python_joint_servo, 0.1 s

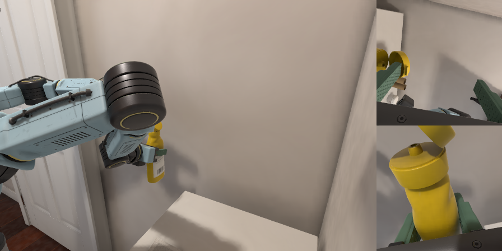R joints -41 123 9 140 -8 -62 128, 459 -316 1008, 94 -2 -35, -2 -100 -1, 43. L joints 96 -8 -89 65 -29 22 -147, 441 -319 1179, -3 -98 -17, -1 -17 99, 110. Torso joints 269. Camera -130 -777 1372, 82 46 -34, 49 -87 0
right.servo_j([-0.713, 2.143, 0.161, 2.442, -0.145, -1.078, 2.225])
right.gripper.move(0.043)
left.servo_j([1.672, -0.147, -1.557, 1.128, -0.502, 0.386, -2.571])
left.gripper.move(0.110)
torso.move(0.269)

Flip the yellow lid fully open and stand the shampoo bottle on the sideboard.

right.servo_j([-0.710, 2.142, 0.160, 2.444, -0.144, -1.078, 2.224])
right.gripper.move(0.031)
left.servo_j([1.668, -0.206, -1.549, 1.056, -0.508, 0.398, -2.575])
